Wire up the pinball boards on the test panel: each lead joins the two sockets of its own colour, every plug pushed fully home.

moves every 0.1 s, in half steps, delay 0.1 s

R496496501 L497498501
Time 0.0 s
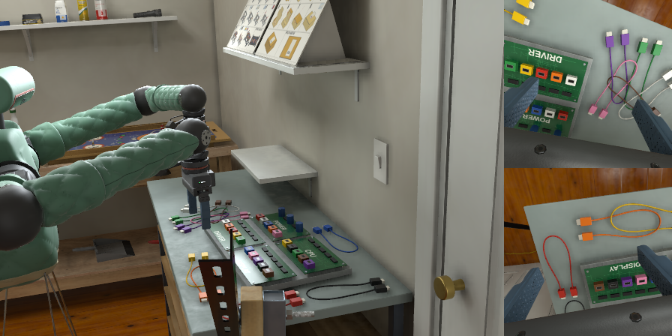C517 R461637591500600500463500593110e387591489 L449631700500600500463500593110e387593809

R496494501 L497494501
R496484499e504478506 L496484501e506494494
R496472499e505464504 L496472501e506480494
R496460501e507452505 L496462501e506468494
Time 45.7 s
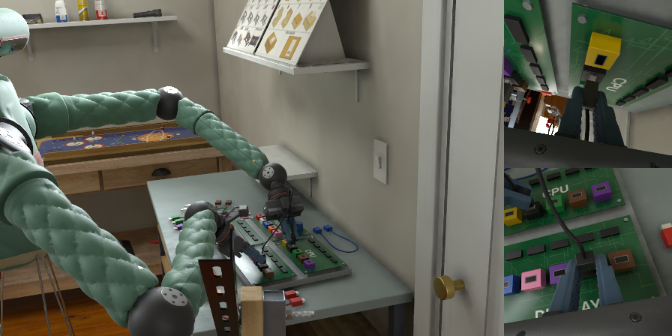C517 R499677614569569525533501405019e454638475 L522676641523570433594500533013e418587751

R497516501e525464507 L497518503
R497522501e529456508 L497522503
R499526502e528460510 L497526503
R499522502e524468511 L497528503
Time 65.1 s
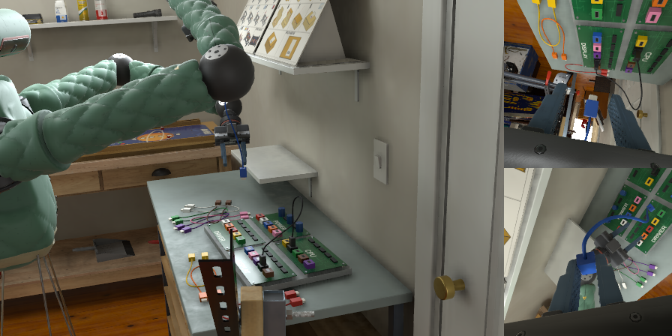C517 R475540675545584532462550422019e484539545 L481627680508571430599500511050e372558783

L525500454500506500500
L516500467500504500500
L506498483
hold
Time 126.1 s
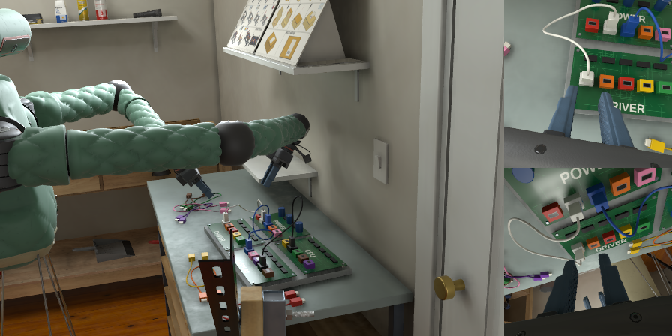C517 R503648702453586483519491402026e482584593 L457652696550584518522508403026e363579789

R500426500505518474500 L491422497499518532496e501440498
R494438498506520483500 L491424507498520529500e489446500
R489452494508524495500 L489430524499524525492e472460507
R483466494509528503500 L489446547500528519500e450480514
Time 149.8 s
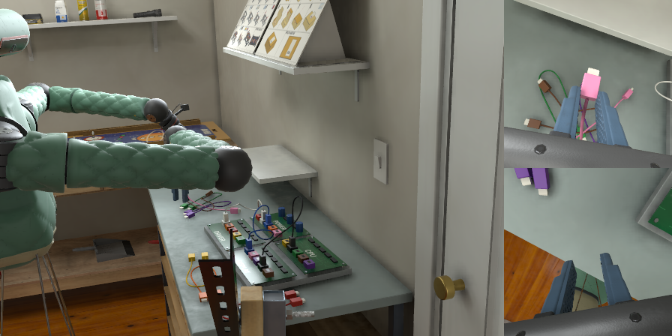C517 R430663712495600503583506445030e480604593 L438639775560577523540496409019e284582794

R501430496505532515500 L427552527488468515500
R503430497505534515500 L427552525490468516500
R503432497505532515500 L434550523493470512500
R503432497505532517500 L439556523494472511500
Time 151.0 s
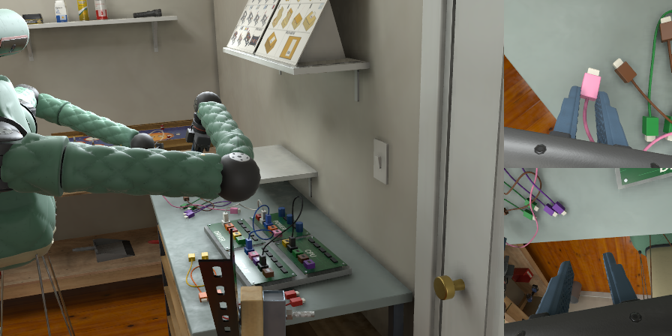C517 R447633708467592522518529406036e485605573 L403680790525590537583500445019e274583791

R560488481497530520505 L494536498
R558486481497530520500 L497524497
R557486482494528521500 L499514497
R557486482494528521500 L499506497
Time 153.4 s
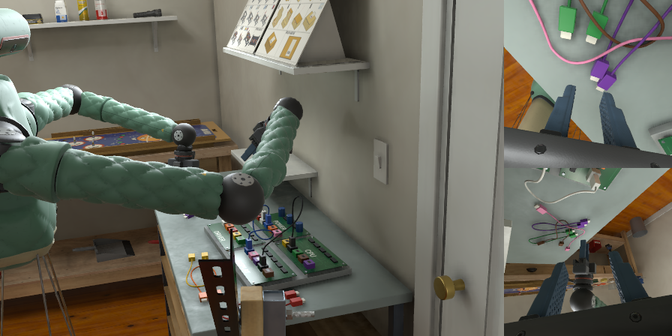C517 R491625696441571539445500416049e487611555 L428673748491598480589499455030e314586797

L526534452486498510500
L519530464489498507500
L511518476
L505506487497500501500
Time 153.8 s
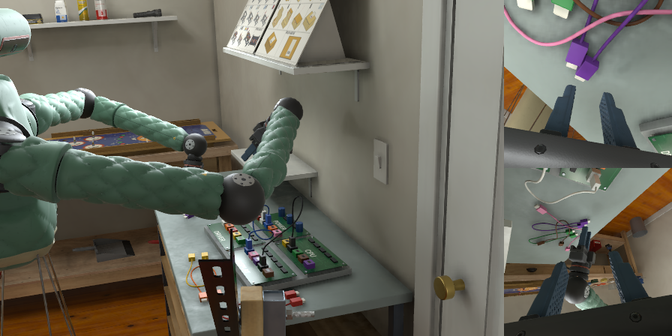C517 R491625696441571539445500416049e487611555 L433681738486594470590500457030e327590797

hold
hold
hold
hold
hold
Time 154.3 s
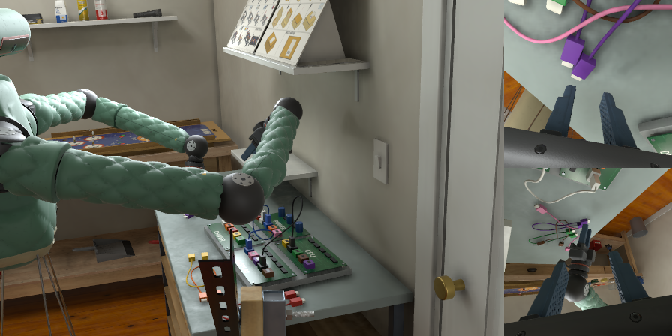C517 R491625696441571539445500417049e487611555 L434681738485594469590500457030e328591797

L498498499
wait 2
L499496497
hold
L501496498500500500497
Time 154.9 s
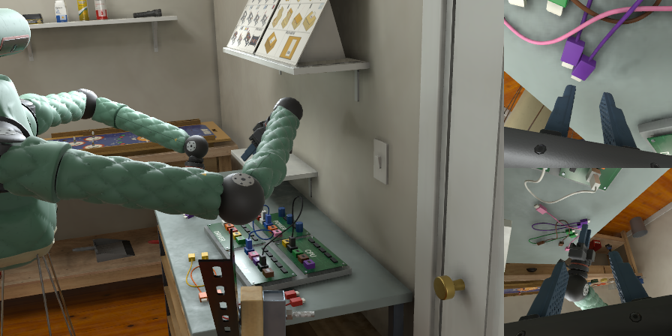C517 R491625696441571539445500417049e487611555 L434681738485594469590500457030e328591797

L502498505497502501500
L505500515495506502500
L512502526492512505492
L518504534489516507487
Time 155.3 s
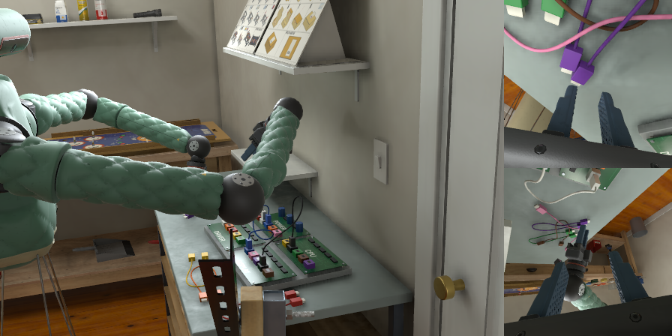C517 R491625696441571539445500417049e487611555 L435682742481592466588501452019e330591796

L518508534487516506500e547508494
L514510531490514505500
L510516520494508504500
L504524508497504501500
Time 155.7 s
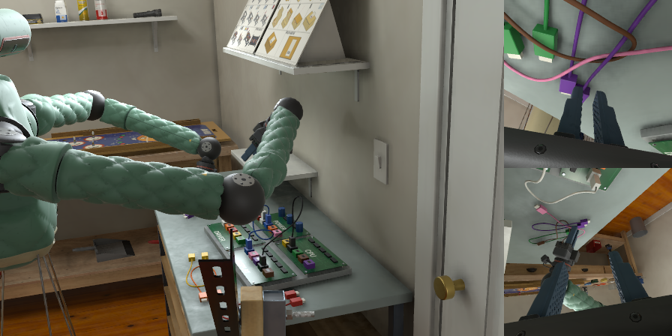C517 R491625696441571539445500416049e487611555 L439685748474589462583500444014e335592796

L499522502
L498514499
L499508497
L499504497
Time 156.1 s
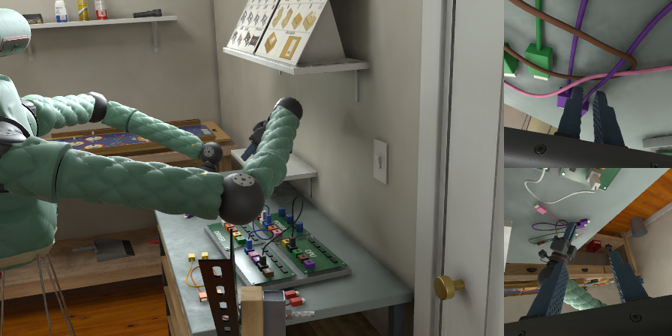C517 R491625696441571539445500417049e487611555 L439690749474588461583500444014e337594795

L499500497
hold
L499496497500500500486
hold
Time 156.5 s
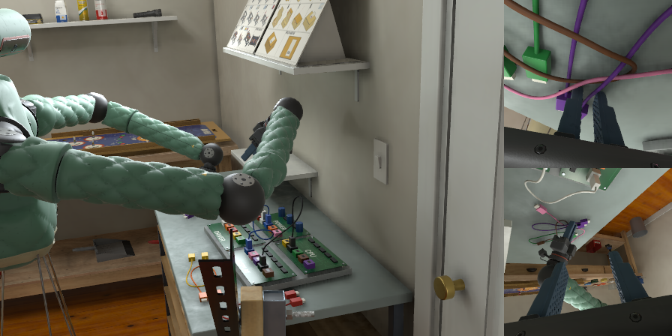C517 R491625696441571539445500417049e487611555 L439690749474588461583500444012e337594795

hold
hold
L499492497
L499484497
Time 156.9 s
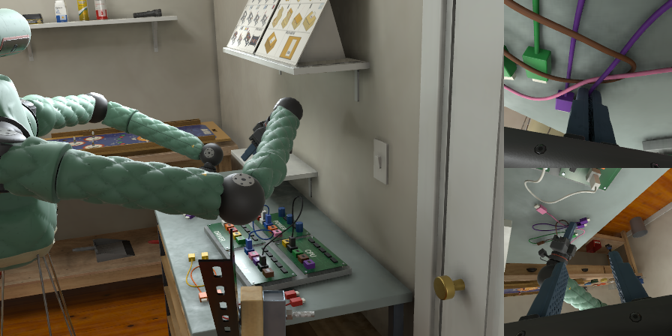C517 R491625696441571539445500417049e487611555 L439690749474588461583500444002e337594795

L500472500
L503458503500502500500
L504448506500508500500
L507440511502514501500
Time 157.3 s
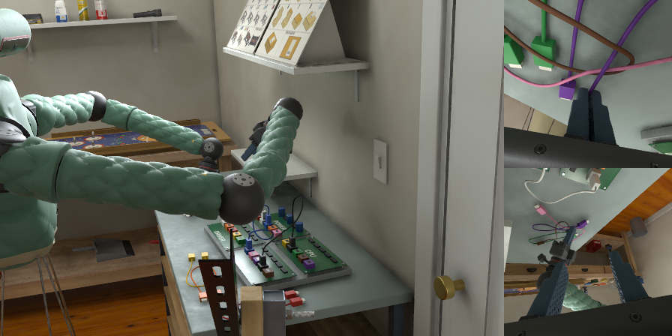C517 R491625696441571539445500417049e487611555 L440682750473588462581500441002e336592795

L510436514502522501500
L511436517500530500500e538482495
L508436518500534500500e538480495
L502442513503534499500
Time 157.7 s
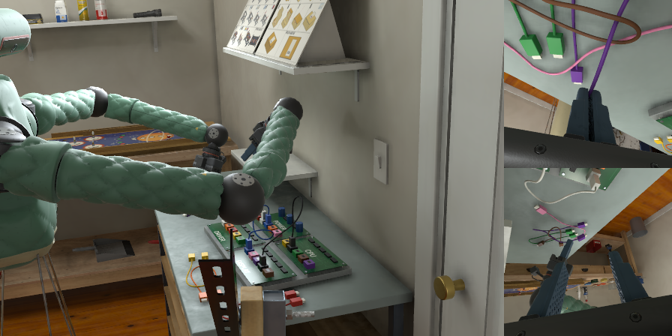C517 R491625696441571539445500417049e487611555 L442669754466589468567500426002e340587795

L498448512503536499500
L495450509501536498500
L493456508500536500500
L494456511502536501500
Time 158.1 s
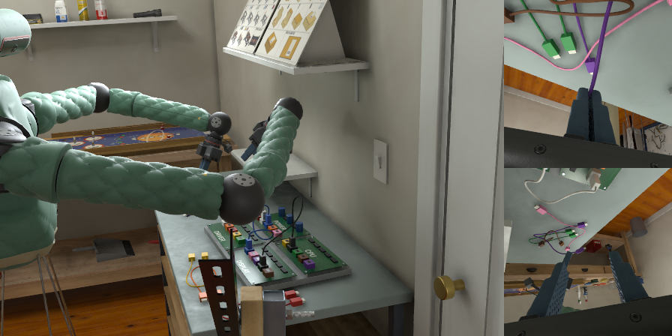C517 R491625696441571539445500416049e487611555 L442660757461589478548499412002e341585795

L494456511502536501500
L493456508499538502500
L492462510499538502500
L493476514500536500500e518490498
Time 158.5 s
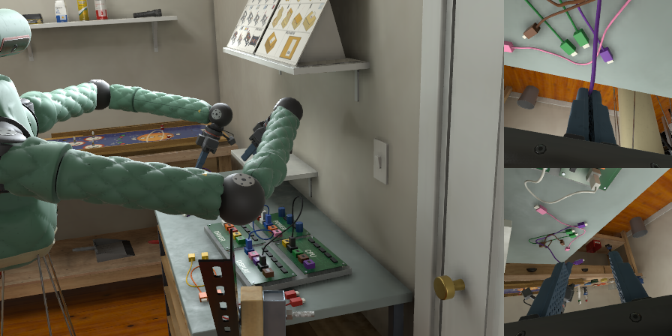C517 R491625696441571539445500417049e487611555 L440650760455589492518500402002e343581795

L491490520501536498500e511492498
L489500526499536496500
L488506528499536496500
L487508529501536496500
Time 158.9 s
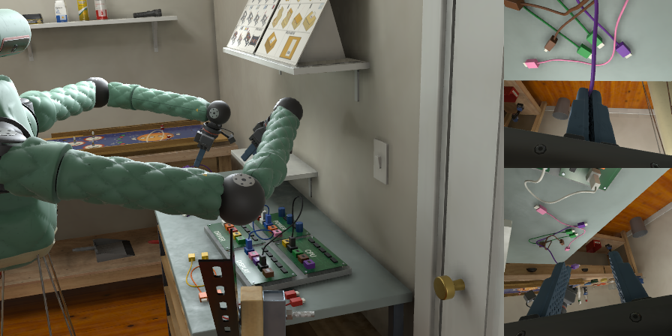C517 R491625696441571539445500416049e487611555 L439650765456590502494499400002e341580795

L488508528501536498500
L489508526501536498500
L488510528502538501500
L488508528504536501500
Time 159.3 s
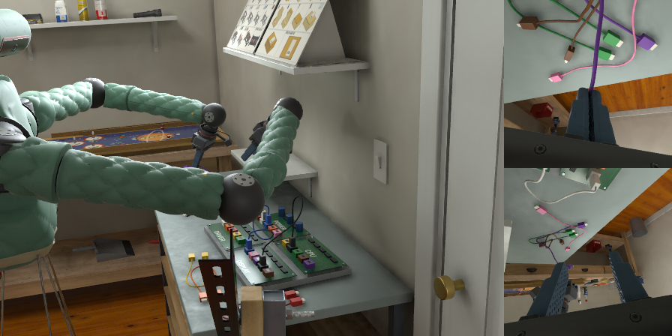C517 R491625696441571539445500417049e487611555 L436653772460590515466500406002e338580796

L488508528504536501500
L488508528503538503500e499500502
L488510528501536504500e502500501
L491514526501536503500
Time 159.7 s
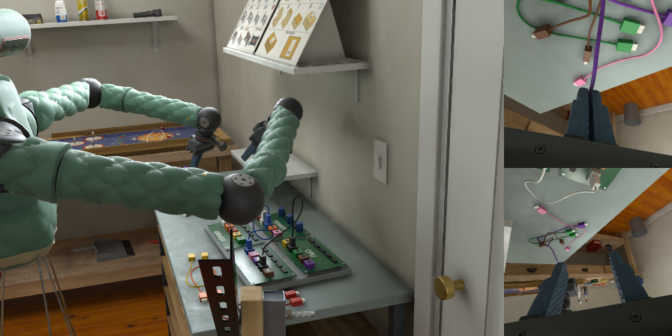C517 R491625696441571539445500417049e487611555 L434655779464589527441501419002e334580796

L493520525500536500500
L495526526498536499500
L496532524498536499500
L498532525501536498500
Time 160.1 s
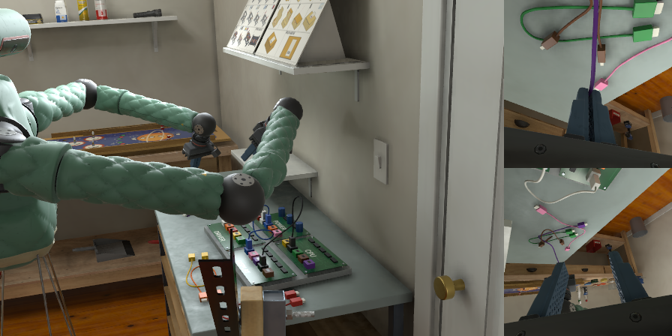C517 R491625696441571539445500417049e487611555 L433663786473589536419499441002e328582797

L498530525501536498500
L498532523501538498500e496502501
L498534523503536499500e496502501
L498530523504534501500
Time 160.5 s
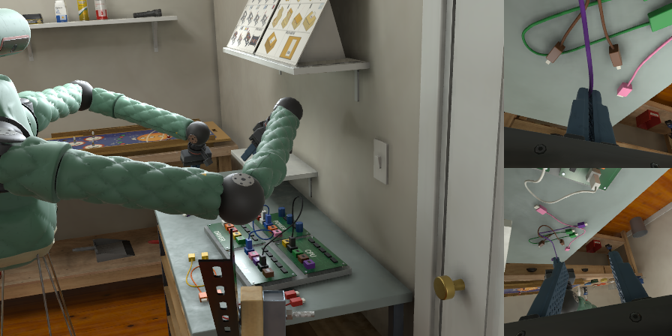C517 R491625696441571539445500417049e487611555 L433671792485589543406500466002e323582797

L497532520502530501500
L498534518502524501500
L497536514502518501500
L499538508503512499500
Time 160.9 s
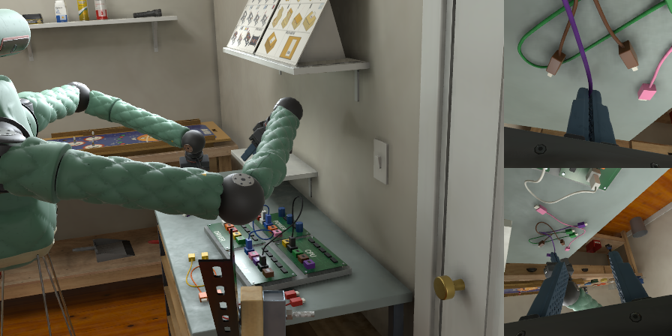C517 R491625696441571539445500417049e487611555 L433679796492588546401500484002e321584797

L500536506501506498500
L500534506500506500500
L498530506500506500500
L499520502
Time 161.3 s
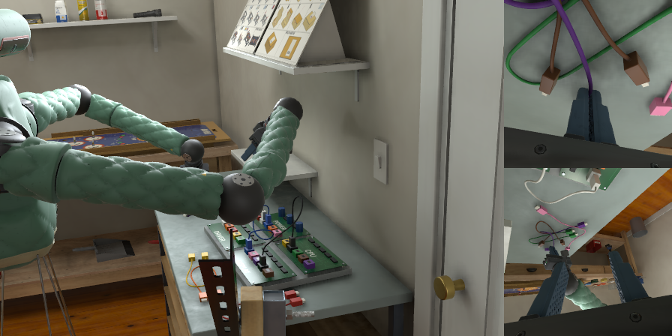C517 R491625696441571539445500417049e487611555 L433687798495588547401500489002e322586797

L498510499
hold
hold
hold
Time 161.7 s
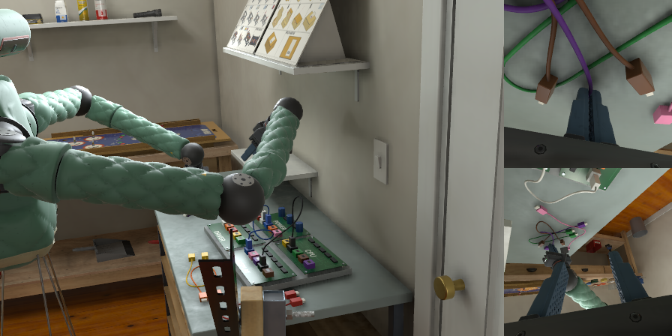C517 R491625696441571539445500417049e487611555 L433689798495588547401500490002e322587797

hold
R493496489500502500500 L499496497500502500512
R488496479500506500500 L499494497
R481498463500508500500 L496486499500500500500
